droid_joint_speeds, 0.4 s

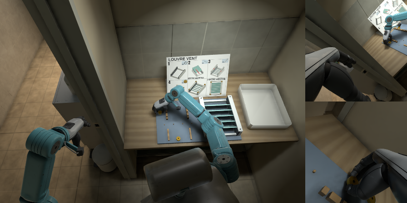R joints 66 33 -37 68 76 -78 -45, 625 -238 48, 0 0 -100, 47 88 0, 19, tips 15 30 124, 21 63 125, 4 64 125. L joints 140 44 -65 85 108 -106 20, 434 217 509, 0 0 -100, -82 57 0, 96, tips 15 12 123, 21 -106 124, 4 -106 125. Torso joints 226. Base. Camera 1 135 1216, 51 -26 -82, -51 -86 -4

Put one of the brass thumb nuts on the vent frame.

[0.25, 0.26, 0.06, 0.12, 0.23, -0.33, 0.07, 0.96, -0.001, 0.005, 0.000, 0.000, 0.000, 0.000, 0.000, 0.000, 0.000, 0.00, 0.00, 0.00, 0.00, 0.00, 0.00, 0.00, 0.00, 0.000, 0.000, 0.000, 0.000, 0.000, 0.000, 0.000, 0.000, 0.000, -0.001, 0.000, 0.000, 0.000]
